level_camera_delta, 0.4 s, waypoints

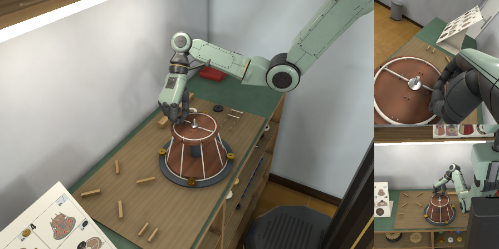R -48 604 753, 15 98 -9, -51 0 -86, 0, tips 22 47 128, 25 63 131, 8 54 76, -14 52 67. Base. Camera 779, -3 63 77, 100 5 0

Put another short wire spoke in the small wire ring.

R500510500t501505497i501496498m500499501r500500500 B500500501
